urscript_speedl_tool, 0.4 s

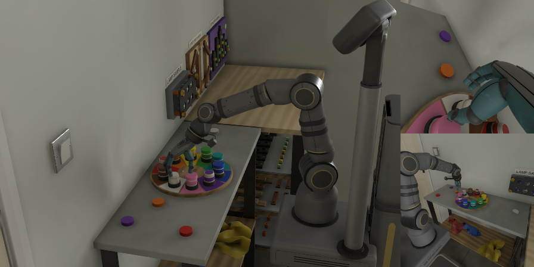R -95 864 1496, 0 100 1, -98 1 -18, 50, tips 13 8 105, 18 71 105, 3 71 106. Base. Camera 952, -2 44 90, 100 4 0

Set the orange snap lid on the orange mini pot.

speedl(in_tool([0.068, 0.149, 0.046, 0.00, 0.00, 0.00]), a=5)
rq_move(85)
set_thumb([0.000, 0.000, 0.000])
set_index([0.000, 0.000, 0.000])
set_middle([0.000, 0.000, 0.000])
set_base([0.000, 0.000, 0.000])
